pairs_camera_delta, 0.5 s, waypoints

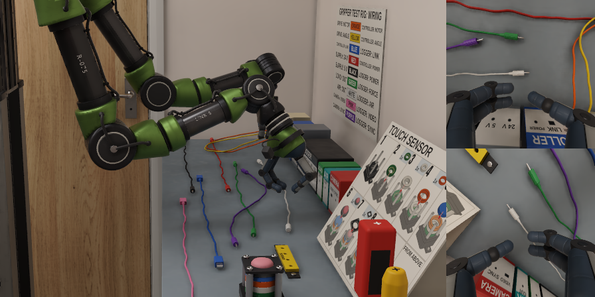R 149 99 1489, 6 96 27, -83 -10 54, 20, tips 0 -19 129, 12 18 131, -12 18 131. L 124 -33 2038, -2 97 24, -9 -24 97, 20, tips 0 19 130, 12 -18 130, -12 -18 130. Base. Camera 527, 1 -97 -23

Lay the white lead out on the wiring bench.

R: position x=+2 y=+7 z=-28 rotation rx=-3.0 ry=-26.7 rz=-3.0 thumb thumb_x=+0 thumb_y=+0 thumb_z=+0 index index_x=+0 index_y=+0 index_z=+0 middle middle_x=+0 middle_y=+0 middle_z=+0 | L: position x=+0 y=+0 z=+0 grip=-1 thumb thumb_x=+0 thumb_y=+0 thumb_z=+0 middle middle_x=+0 middle_y=+0 middle_z=+0 | base forward=+0 left=+0 turn_left=+0.0
